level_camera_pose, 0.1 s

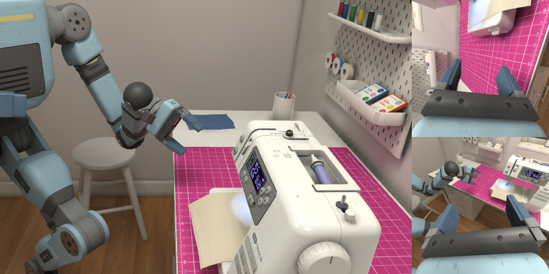R -334 268 647, 82 21 54, 58 -26 -78, 94. L -20 438 882, 80 49 -36, -52 86 1, 71. Camera 1334, 2 44 90, 100 -5 0
R417567412582521554558474422094 L495609470580549464448586501071

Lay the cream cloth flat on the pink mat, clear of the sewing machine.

L492613458583549474449586501066
